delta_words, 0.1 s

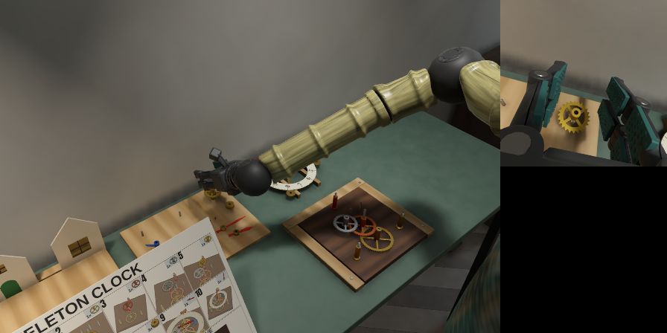R -129 810 938, -52 53 67, 79 0 61, 50. Base. Camera 918, -2 64 77, 100 3 0

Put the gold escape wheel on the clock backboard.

R right 1 down 7 away 2 cw 1 close 21 B500500500
